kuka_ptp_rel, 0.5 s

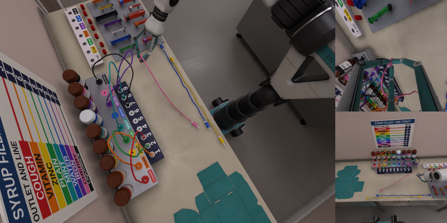R joints 119 102 -124 110 -95 54 58, 479 -456 105, 52 13 -84, -59 77 -24, 9, tips 0 -12 198, 7 3 198, -11 8 199. Torso joints 393. Base. Camera 624 -16 784, -18 -20 -96, -88 48 7

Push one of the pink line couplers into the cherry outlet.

PTP_REL {A1 -0.06, A2 -0.07, A3 -0.07, A4 -0.06, A5 0.01, A6 -0.13, A7 0.00}
GRIP(0.0)
